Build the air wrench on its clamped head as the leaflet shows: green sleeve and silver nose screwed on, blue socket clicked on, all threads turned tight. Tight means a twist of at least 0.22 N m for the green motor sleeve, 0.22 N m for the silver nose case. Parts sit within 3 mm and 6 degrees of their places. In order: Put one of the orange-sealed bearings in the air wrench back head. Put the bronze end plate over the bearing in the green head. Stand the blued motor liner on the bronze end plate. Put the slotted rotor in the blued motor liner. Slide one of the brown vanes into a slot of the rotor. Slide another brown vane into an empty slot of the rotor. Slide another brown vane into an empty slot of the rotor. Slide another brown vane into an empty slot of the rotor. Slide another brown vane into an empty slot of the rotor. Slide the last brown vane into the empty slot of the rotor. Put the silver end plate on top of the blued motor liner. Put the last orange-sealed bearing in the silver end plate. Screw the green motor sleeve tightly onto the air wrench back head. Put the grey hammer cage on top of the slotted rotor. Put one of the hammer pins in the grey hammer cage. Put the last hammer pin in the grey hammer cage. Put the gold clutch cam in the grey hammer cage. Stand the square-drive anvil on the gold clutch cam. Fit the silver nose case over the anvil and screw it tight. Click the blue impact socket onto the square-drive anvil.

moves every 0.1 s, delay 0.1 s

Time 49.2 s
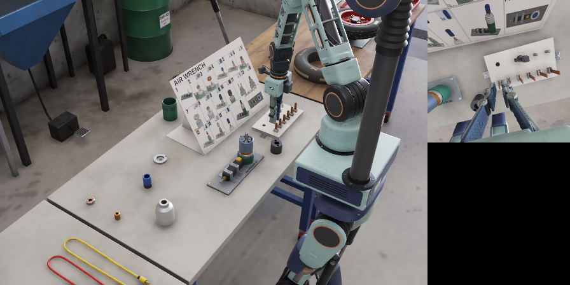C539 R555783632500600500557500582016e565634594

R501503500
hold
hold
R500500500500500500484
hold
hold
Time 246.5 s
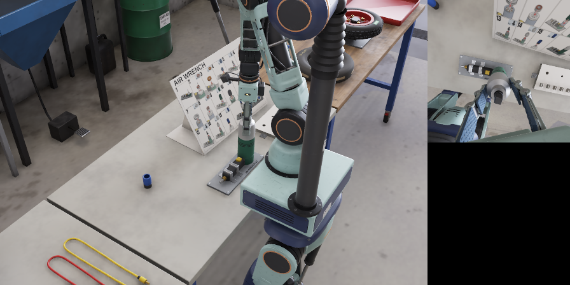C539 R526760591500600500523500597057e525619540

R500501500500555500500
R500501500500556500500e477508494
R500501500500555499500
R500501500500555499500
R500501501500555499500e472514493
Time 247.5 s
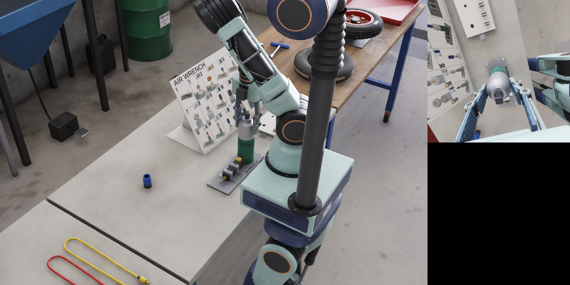C539 R526760591500600500574500433057e499631532

R500501500500555499500
R500501500500555499500
R500501500499554499500e475525496
R500501500499546500500
R501501500499537500500
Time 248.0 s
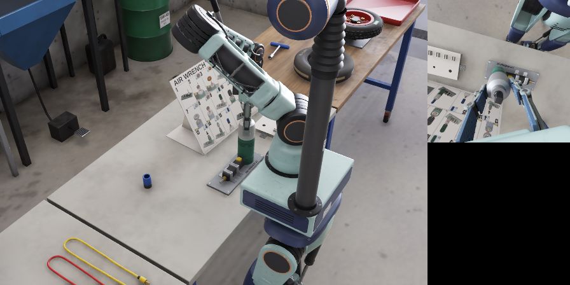C539 R526761591500600501482500402058e486643529

R501501500501523500500
hold
hold
R500501500500502500512
hold
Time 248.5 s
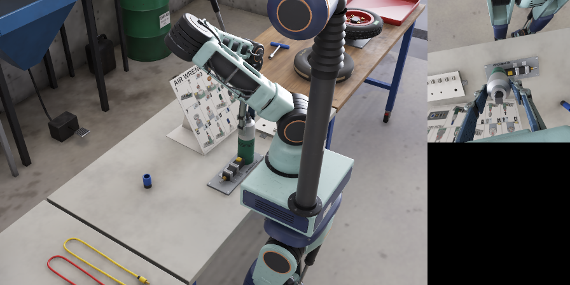C539 R526761591500600500451500413057e482646529

hold
hold
hold
hold
R500493500
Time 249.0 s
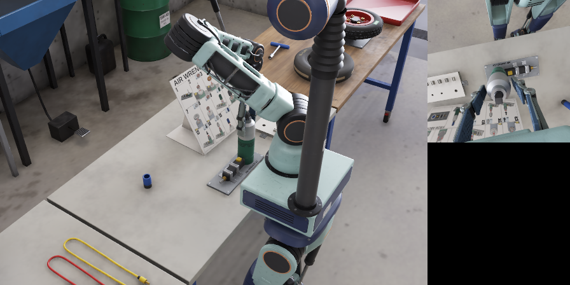C539 R526761591500600500450500414070e482647529

R500485500e500498490
R500473500
R500465500
R500465500
R498472500
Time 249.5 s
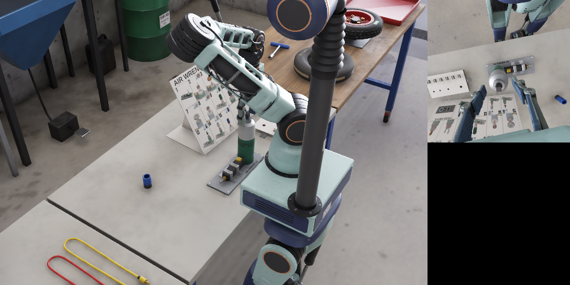C539 R526748591500600500450500414070e484644523

R491482499
R483491497500499500500
R469500493500497500500
R458507490500494500500
R451512487500491499500
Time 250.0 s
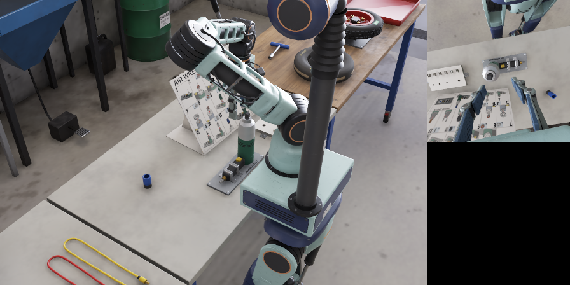C539 R516742589500600500452500412070e484644513

R448514485500488500500e494514473
R448516484499486501500e495512476
R449518484499484501500
R450519483500482501500
R449519481500481501500
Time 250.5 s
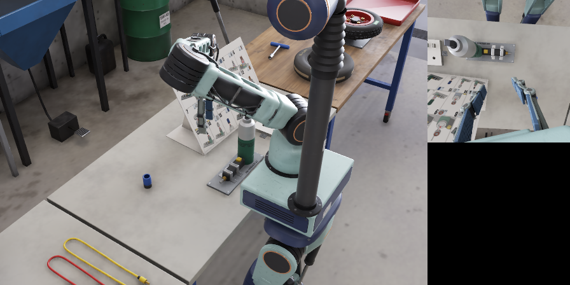C539 R488751581501600500476500403070e481651499

R450520481500481501500e497511485
R451521481500482501500e495514487
R452523480500482501500e495514489
R452523479500483502500e495515491
R453525480500486501500
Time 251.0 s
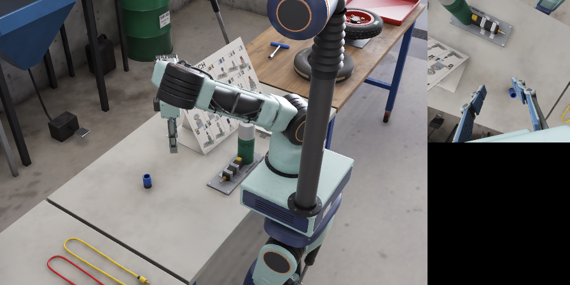C539 R462762570501600500510500401070e479658491

R455527480500488501500
R462529482500491501500
R471529485500495502500
R483524492500498501500e493517499
R492517497500499501500e495512500
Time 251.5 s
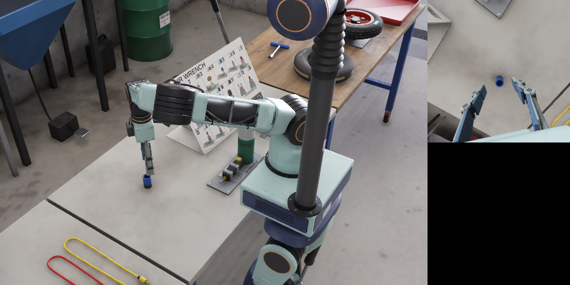C539 R442777560501600500527500404070e475668488

R498508500e498504500
R500502500e499501501
hold
hold
hold
hold
